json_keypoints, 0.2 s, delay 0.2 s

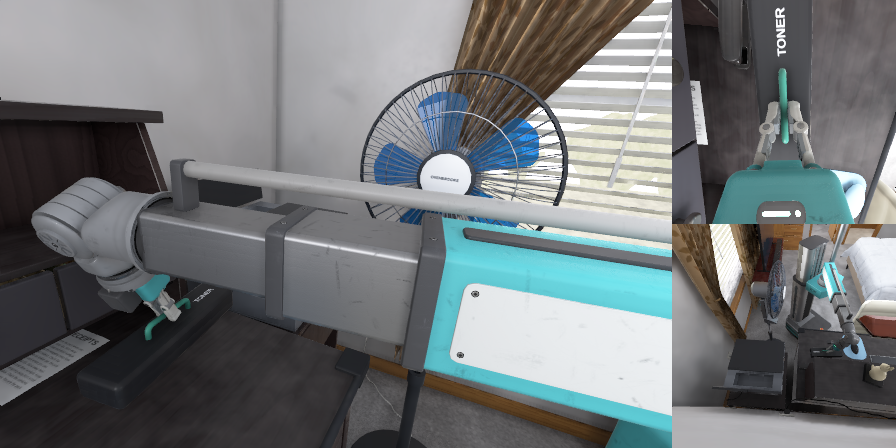R 515 -512 143, -29 -35 -89, -77 64 1, 7. Camera 467 -45 437, -41 -86 -31, -91 41 7
{"arm": {"points": [550.5, -470.8, 250.5, 526.0, -521.0, 143.4, 504.9, -503.6, 143.5]}}

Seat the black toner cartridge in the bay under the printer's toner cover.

{"arm": {"points": [550.6, -471.1, 298.4, 523.1, -518.9, 191.3, 507.7, -506.2, 191.4]}}
